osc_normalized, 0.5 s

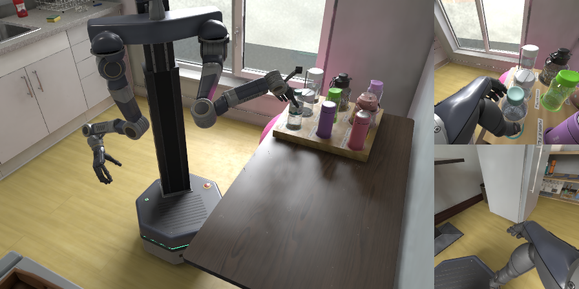R 62 -301 608, 27 54 -80, 89 -45 0, 96, tips 15 -12 123, 21 106 124, 4 106 125, -13 107 122, -28 104 102. L 218 531 929, 8 57 -82, 99 -15 -1, 67, tips 16 -4 124, 21 -87 126, 3 -87 126, -13 -83 122, -28 -85 110. Base. Camera 1432 -163 1692, -78 22 -59, 29 96 -3

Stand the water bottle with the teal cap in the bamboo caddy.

[0.000, -0.002, -0.001, 0.000, 0.000, 0.000, -1.00, 0.000, 0.000, 0.000, 0.000, 0.000, 0.000, 0.000, 0.000, 0.000, 0.000, 0.000, 0.000, 0.000, 0.000, 0.000, -0.038, -0.305, 0.582, 0.000, 0.000, 0.000, -0.72, -0.004, 0.010, 0.001, 0.000, -0.019, 0.000, 0.000, -0.020, 0.000, 0.000, -0.026, 0.000, 0.000, -0.026, -0.009, 0.000, 0.000, 0.000]
